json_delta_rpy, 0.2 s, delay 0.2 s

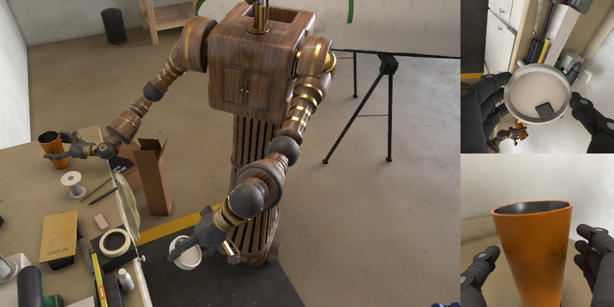R 393 -781 118, 26 -97 0, -97 -26 0, 101, tips 0 -60 145, 23 59 146, 0 59 147, -23 59 147. L 759 72 376, 29 -54 -79, 76 -38 53, 79, tips 0 49 145, 23 -40 146, 0 -47 146, -23 -42 147. Camera 1135 326 1165, -66 -25 -70, -36 93 1

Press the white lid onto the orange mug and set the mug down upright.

{"right": {"position": {"x": 0.3, "y": -0.7, "z": -0.4}, "grip": 0.79, "thumb": {"thumb_x": 0.0, "thumb_y": 2.8, "thumb_z": 0.3}, "index": {"index_x": 0.0, "index_y": -2.4, "index_z": -0.3}, "middle": {"middle_x": 0.0, "middle_y": -1.7, "middle_z": 0.0}, "ring": {"ring_x": 0.0, "ring_y": -1.2, "ring_z": 0.3}}, "left": {"grip": 0.50}}
